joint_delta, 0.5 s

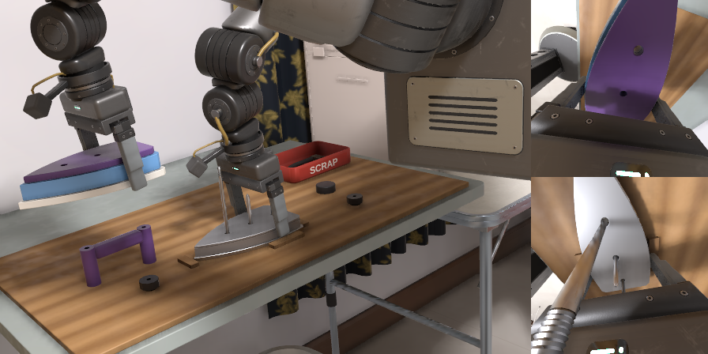R joints 97 -11 -123 84 -64 12 106, 477 0 813, -3 -14 -99, 98 -20 0, 97. L joints 119 31 -127 104 -57 23 -119, 527 234 966, -3 -13 -99, 98 -19 0, 103. Torso joints 701. Base. Camera -222 796 1237, 62 -72 -31, -78 -62 -10

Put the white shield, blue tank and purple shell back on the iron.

R506502504505497503502513 L501500500501499500501490 B500500500
